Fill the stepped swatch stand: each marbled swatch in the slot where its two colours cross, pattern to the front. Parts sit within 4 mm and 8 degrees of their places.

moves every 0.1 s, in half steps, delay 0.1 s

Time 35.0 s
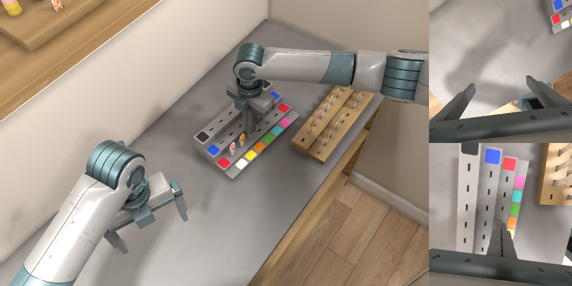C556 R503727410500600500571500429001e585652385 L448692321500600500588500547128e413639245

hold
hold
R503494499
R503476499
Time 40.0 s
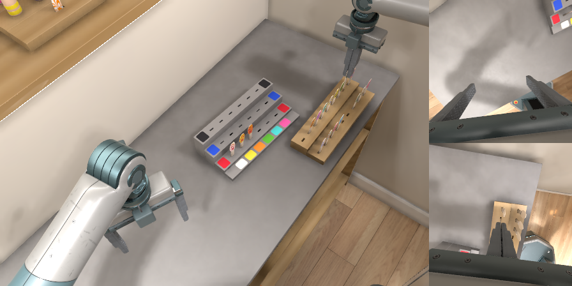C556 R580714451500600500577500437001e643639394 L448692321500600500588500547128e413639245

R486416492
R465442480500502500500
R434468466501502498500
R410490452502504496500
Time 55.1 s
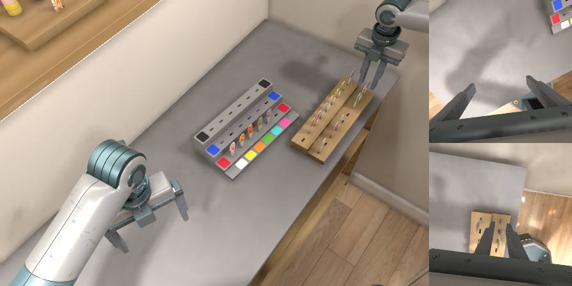C556 R596727448500600499577500436028e655642389 L448692321500600500588500547128e413639245

R501498498500500500472
hold
hold
hold
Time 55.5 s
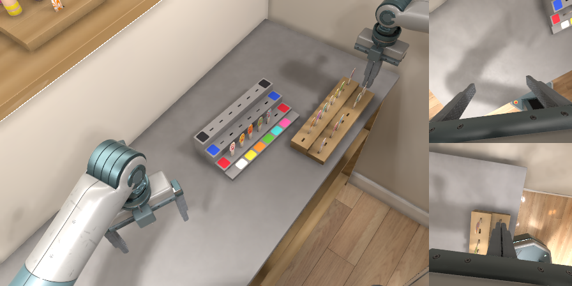C556 R596727448500600499577500436001e655642389 L448692321500600500588500547128e413639245

R501494498
R501474498
R501448498
R501414498
R499392497
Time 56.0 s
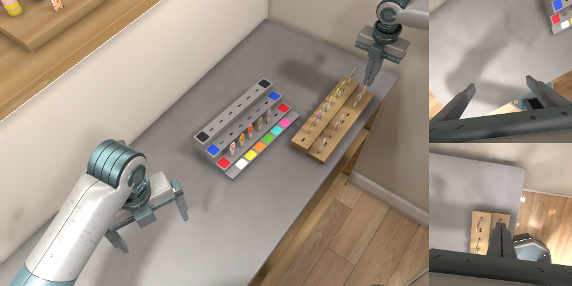C556 R596724448500600499577500436001e656641389 L448692321500600500588500547128e413639245

R489384495
R475394493
R443416485501500498500
R410442475502502496500
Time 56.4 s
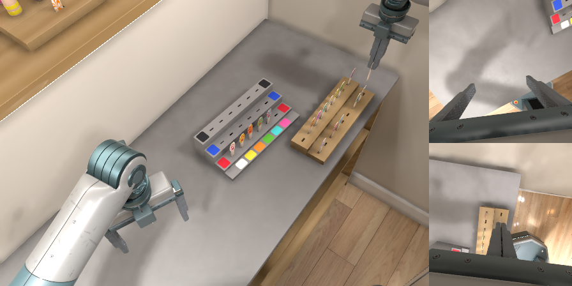C556 R594705448500600500577500436001e658633391 L448692321500600500588500547128e413639245

R383470467502504496500
R371492466503506497500
R369508465503506497500e395516523
R369518465503506497500
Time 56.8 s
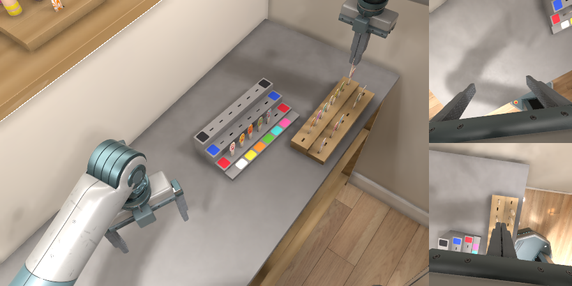C556 R576698443501600501576500435001e646634395 L448692321500600500588500547128e413639245

R371526466504506495500
R371532466504506495500
R373536466505506498500
R374540467505506498500
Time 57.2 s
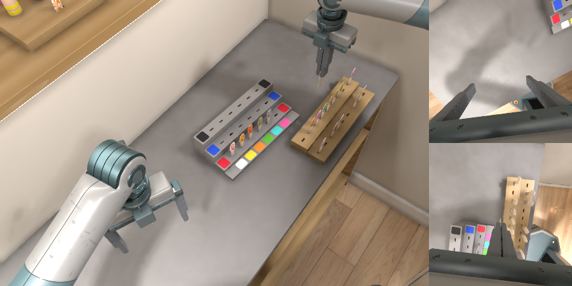C556 R553702437504600503573499432001e627637398 L448692321500600500588500547128e413639245

R382544469
R394546472503504497500
R418542478
R442536483
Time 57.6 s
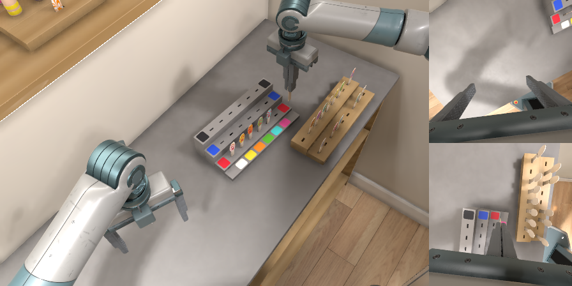C556 R531710432506600505571499430001e606642396 L448692321500600500588500547128e413639245

R471522491
hold
hold
hold
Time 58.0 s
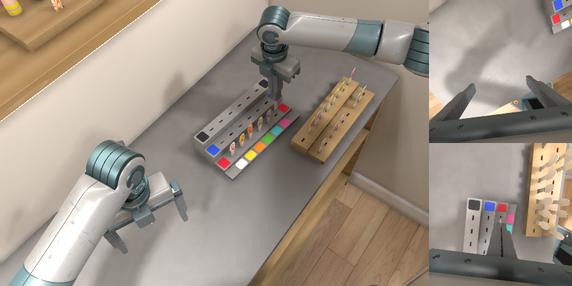C556 R523715430507600505571499429001e598644394 L448692321500600500588500547128e413639245

R503498499
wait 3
R504498500
hold
hold
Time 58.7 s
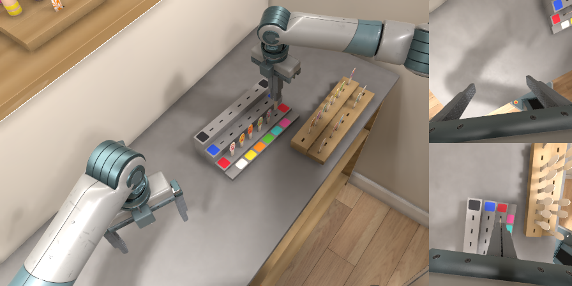C556 R523715430507600506571499429001e598644394 L448692321500600500588500547128e413639245

hold
R503518499
R505536498
R503544497
R505538498501500503500
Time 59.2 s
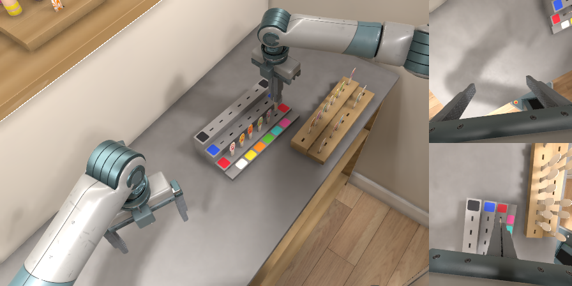C556 R524718430507600505571499429001e598645393 L448692321500600500588500547128e413639245

R504528500498500505500
R505524502494500508500
R507522503491500509500
R505522502491500509500
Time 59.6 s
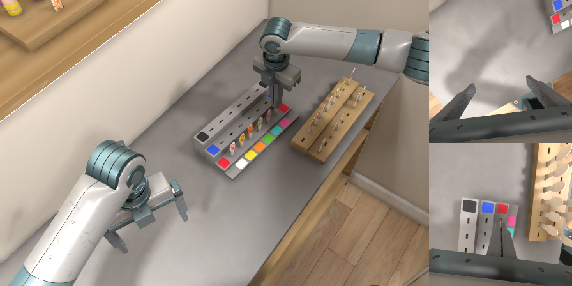C556 R524724430505600504571500429001e598648392 L448692321500600500588500547128e413639245

R505512502494500508500
hold
hold
hold
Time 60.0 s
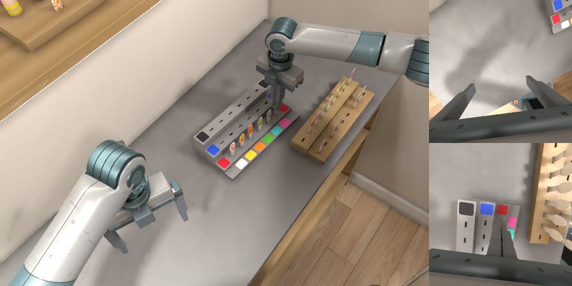C556 R525727431500600500571500429001e600649391 L448692321500600500588500547128e413639245

R501498498500500500527
hold
hold
R503498499
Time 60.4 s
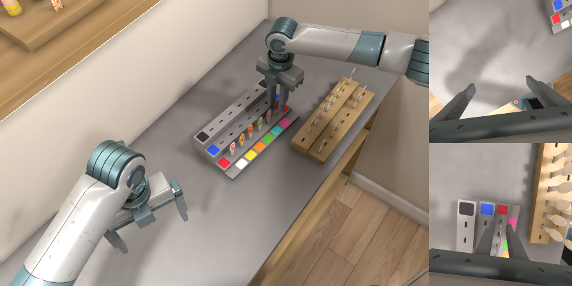C556 R524727431500600500571500429028e600649391 L448692321500600500588500547128e413639245

R503494499
R503478499
R503456497
R509442491
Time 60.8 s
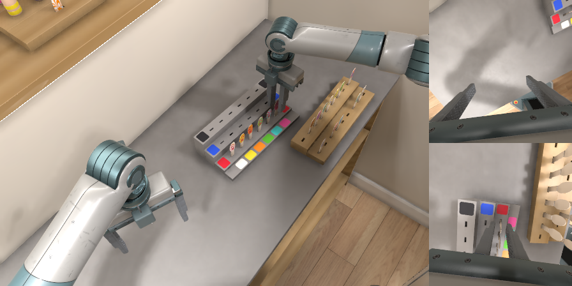C556 R524726431500600500571500429028e600649391 L448692321500600500588500547128e413639245

R517442481500498500500
R534450458500496500500
R552460438500494500500e568498509
R568470419498494499500
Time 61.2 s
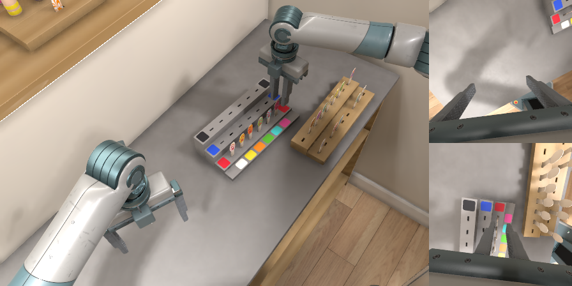C556 R527717428500600500571500430028e605646393 L448692321500600500588500547128e413639245

R574476409498492499500
R579484404498492499500
R577488403498492499500
R574494409498494499500
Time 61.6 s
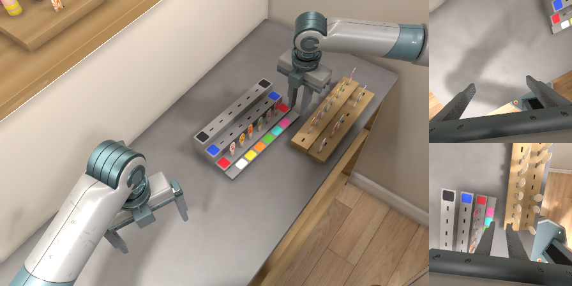C556 R538712413500600501575501433028e622648393 L448692321500600500588500547128e413639245

R567500416498494499500
R554510434
R539514452
R521512472
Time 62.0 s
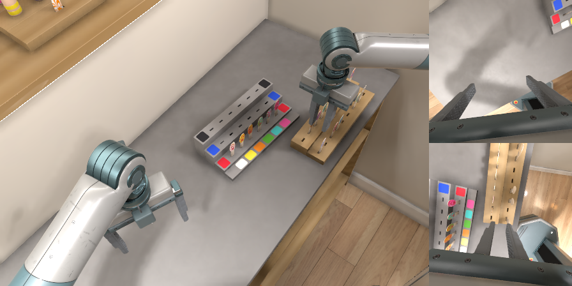C556 R550712399500600501577501436028e635650390 L448692321500600500588500547128e413639245

hold
hold
hold
hold
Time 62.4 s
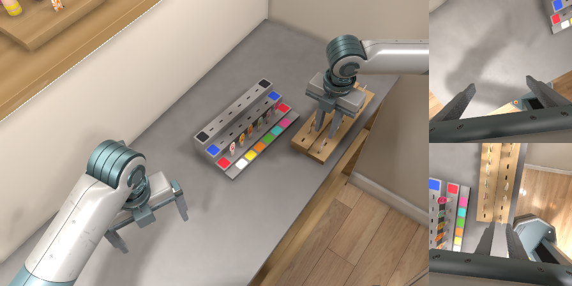C556 R552713396500600500577500436028e637651389 L448692321500600500588500547128e413639245

R503530499
R503558499
R503576497
R501566498
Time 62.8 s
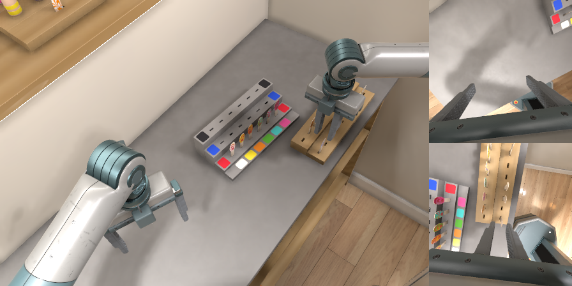C556 R553718396500600500577500436028e637653388 L448692321500600500588500547128e413639245

R501542498
hold
R503504499
R503500499
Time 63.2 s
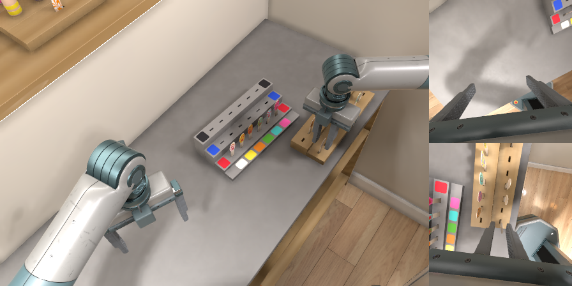C556 R553727395500600500577500436028e637656386 L448692321500600500588500547128e413639245

hold
R503498499500498500472
hold
hold
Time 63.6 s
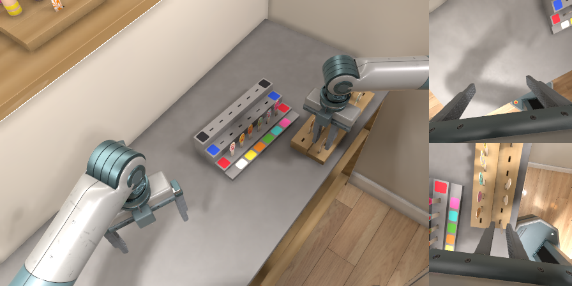C556 R553727396500600500577500436023e637656386 L448692321500600500588500547128e413639245

R501498498
R501494498
R501476498
R498454499
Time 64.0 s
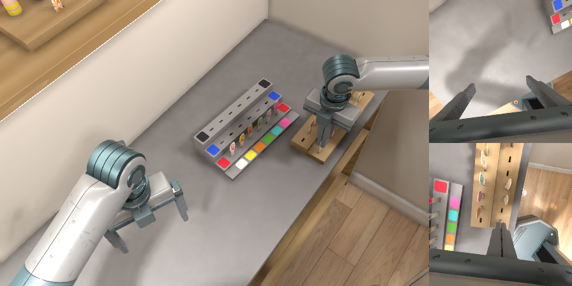C556 R553727395500600500578500437001e637656386 L448692321500600500588500547128e413639245

R488438501
R470436504
R438438505
R411444508500502500500
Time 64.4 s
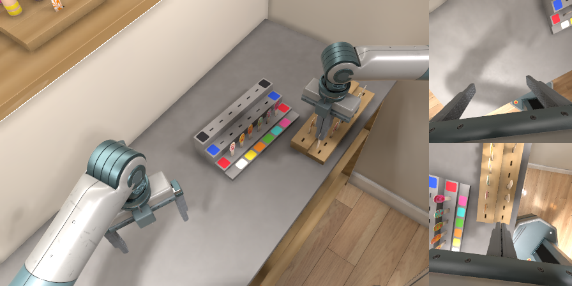C556 R550717396500600500578500437001e635653389 L448692321500600500588500547128e413639245

R388448509501504498500
R379452511503504497500
R374456511503506497500
R372460510505506498500
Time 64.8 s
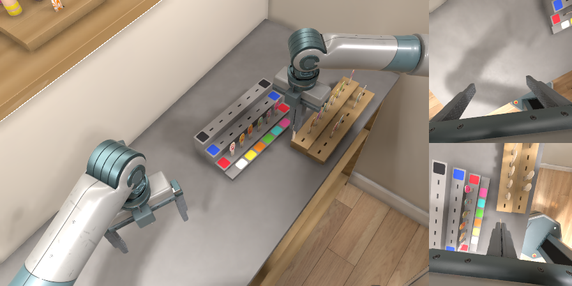C556 R530708398501600501576499435001e617650392 L448692321500600500588500547128e413639245

R372464510506506496500
R371470509506506496500
R371476509506506496500
R372486510505508498500
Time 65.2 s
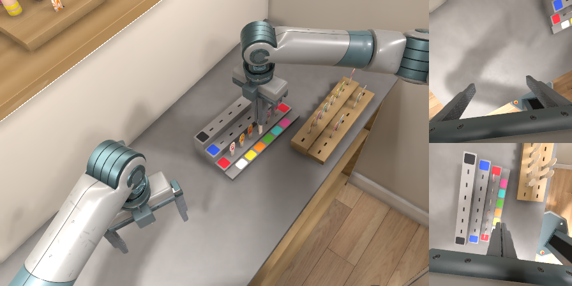C556 R507702400504600503574499432001e592645391 L448692321500600500588500547128e413639245

R379502511505506498500
R392518510504506500500
R422532507
R456538504504502502500
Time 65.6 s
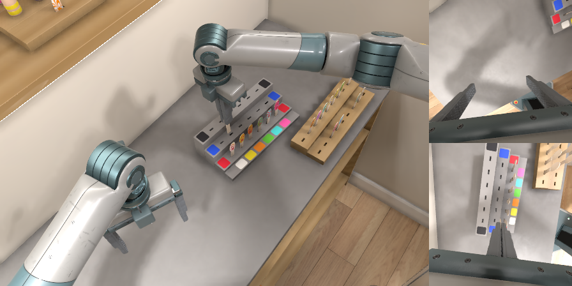C556 R485703402507600504571498430001e567639384 L448692321500600500588500547128e413639245

R485530504
hold
hold
hold
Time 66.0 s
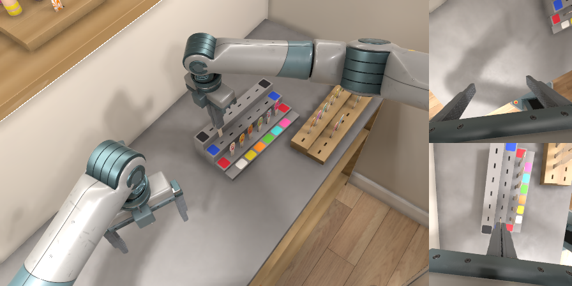C556 R481708402506600505571499429001e561639380 L448692321500600500588500547128e413639245

hold
R502518496
R502536496
R503544497
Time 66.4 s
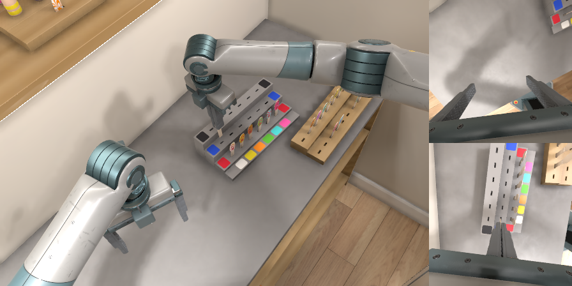C556 R481710402506600506571500429001e561639380 L448692321500600500588500547128e413639245

R503538499
R506528501498500505500
R506524501494500508500
R507524503491500511500
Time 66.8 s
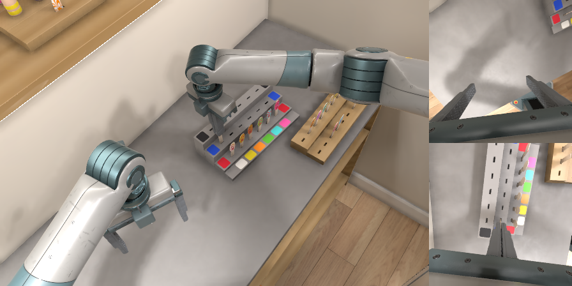C556 R481716402505600505571500429001e560642378 L448692321500600500588500547128e413639245

R507530503491500509500
R505532502493500506500
hold
hold
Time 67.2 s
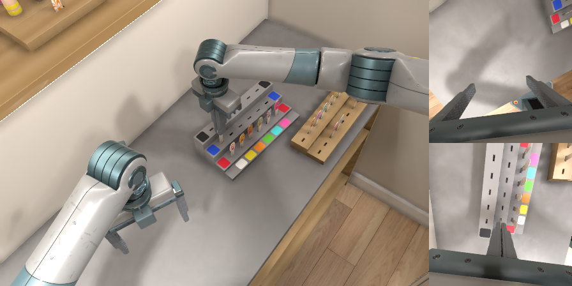C556 R482716403500600500571500429001e563643379 L448692321500600500588500547128e413639245

hold
hold
R503506497502500501500
R502480496503500497500
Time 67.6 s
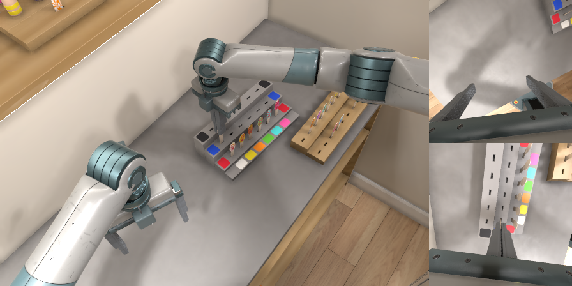C556 R482716403501600500571499429001e563643379 L448692321500600500588500547128e413639245

R500458496510500493500
R496440494513500491500
R501450494
hold
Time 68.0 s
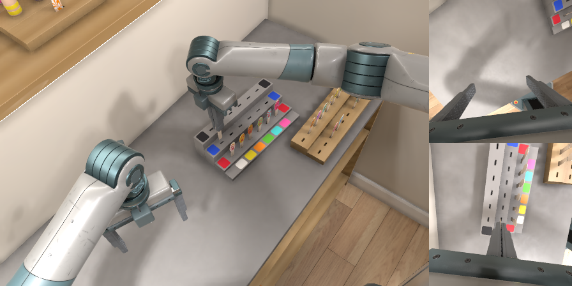C556 R481710403505600505571500429001e562641380 L447693322500600500588500547128e413639245

hold
hold
hold
R502518496
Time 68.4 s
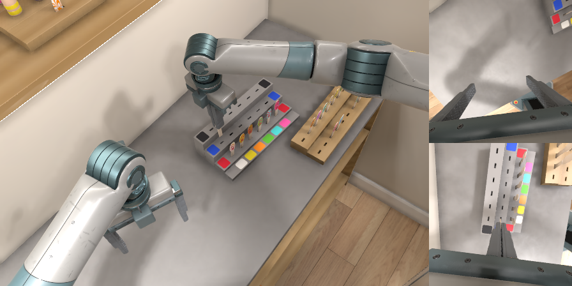C556 R481708403506600506571500429001e561640380 L448692321500600500588500547128e413639245

R504536495
R504546495
R504538500
R504528502497500503500
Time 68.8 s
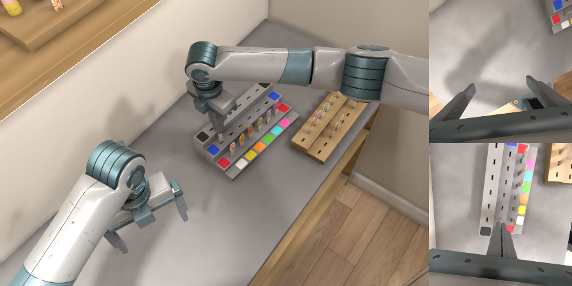C556 R481714402506600506571500429001e561642378 L448692321500600500588500547128e413639245

R507524503492500507500
R507524503491500509500e515508505
R507530503491500509500
R505532502495500506500
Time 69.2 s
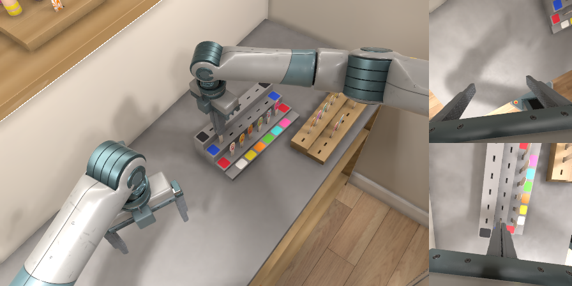C556 R482716403502600502571500429001e562643378 L448692321500600500588500547128e413639245

hold
hold
hold
hold
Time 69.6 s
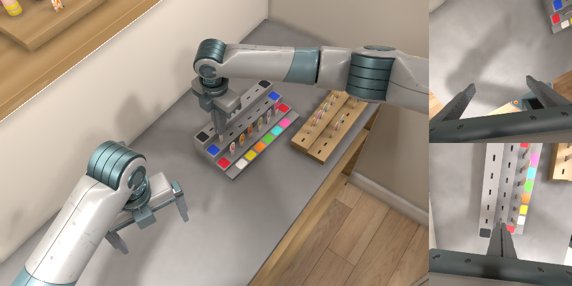C556 R482716403500600500571500430001e563643379 L448692321500600500588500547128e413639245

R503506499502502501500
R501480498503502497500
R499458497508500493500
R495440496512500492500
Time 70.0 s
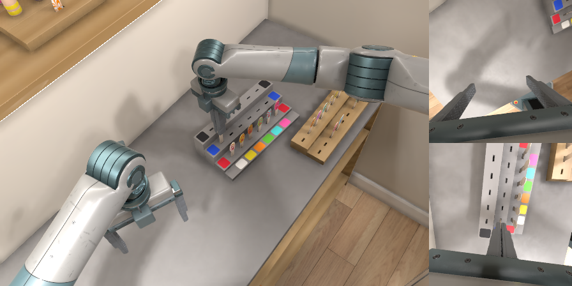C556 R482715403502600501570499429001e563643379 L448693322500600500588500547128e413639245

R501450494510500493500
R503474493506500496500
hold
hold
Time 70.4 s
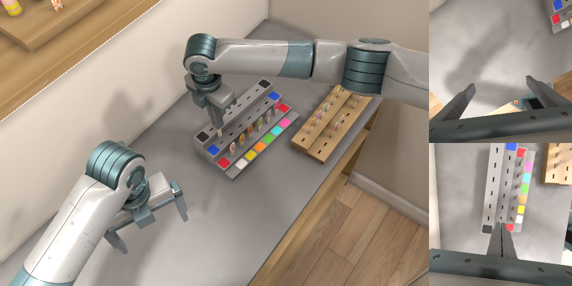C556 R481708402506600506571500429001e561639380 L448692321500600500588500547128e413639245

R502498501
hold
hold
hold
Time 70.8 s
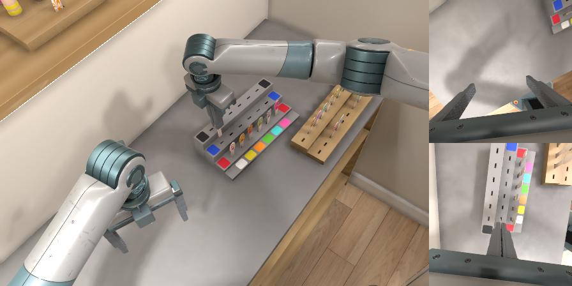C556 R481708402506600506571500429001e561639380 L448692321500600500588500547128e413639245

hold
R504498500
hold
hold
hold
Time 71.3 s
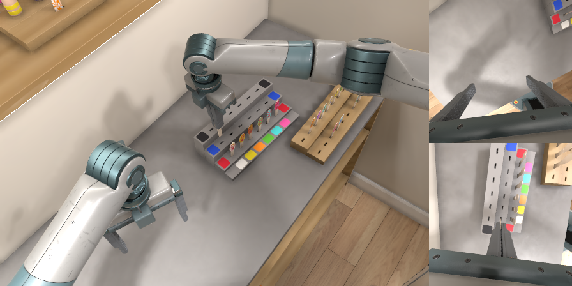C556 R481708403506600506571500429001e561639380 L448692321500600500588500547128e413639245

R504516495
R507534494
R507544494
R505540498
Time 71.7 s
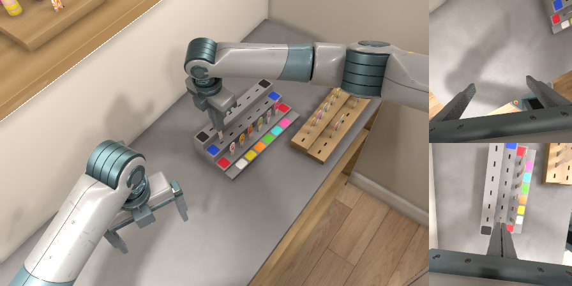C556 R482712402506600506571500429001e561640379 L448692321500600500588500547128e413639245

R504530500496500505500
R505524502492500507500
R507520503491500511500
R507520503491500509500
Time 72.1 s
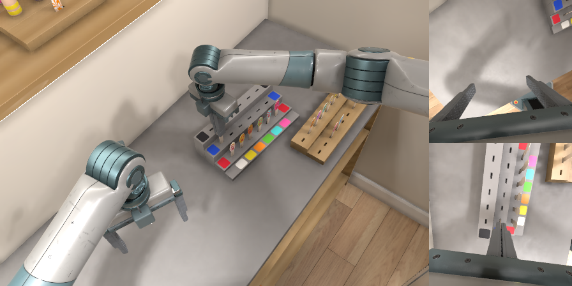C556 R482718402504600503571500429001e562643378 L448692321500600500588500547128e413639245

R506512501495500506500
hold
R503500499499500502500
hold
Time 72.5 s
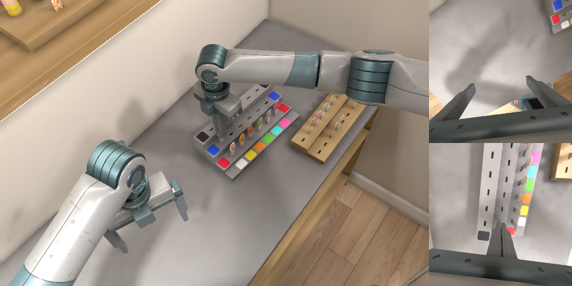C556 R482720403500600500571500429001e564645379 L448692321500600500588500547128e413639245

R503498499
R503496499500500500527
hold
hold
hold
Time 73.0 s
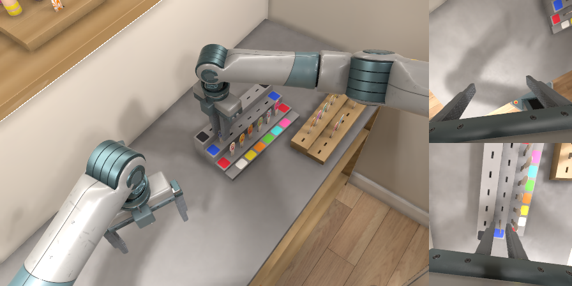C556 R482720403500600500571500429028e564645379 L448692321500600500588500547128e413639245

R503494497
R503476497
R504454500
R515444505
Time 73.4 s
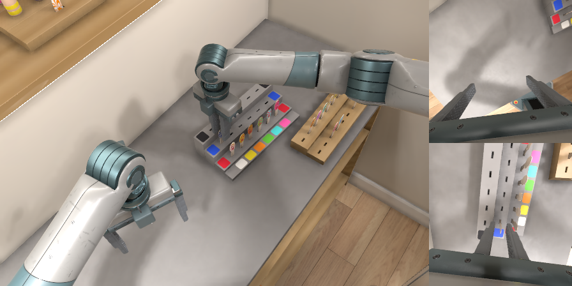C556 R482719403500600500571500429028e565645379 L448692321500600500588500547128e413639245

R531448510
R564464518500498500500
R591474528
R613486536498496499500e603506544
